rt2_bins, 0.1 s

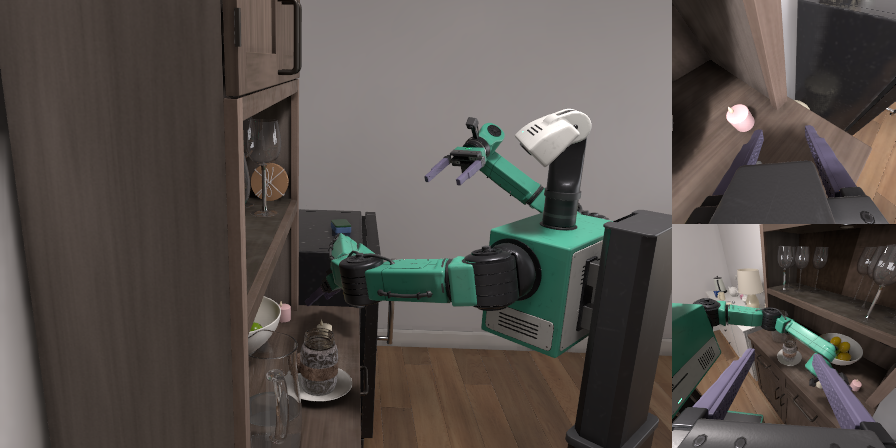R 402 -102 424, -8 93 -35, 100 6 -7, 80. L 672 67 63, 73 -2 -68, -3 -100 0, 58. Camera -432 1052 700, 70 -66 -27, -68 -73 2

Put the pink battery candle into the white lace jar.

0 128 128 128 128 128 128 0 130 135 127 129 124 141 71
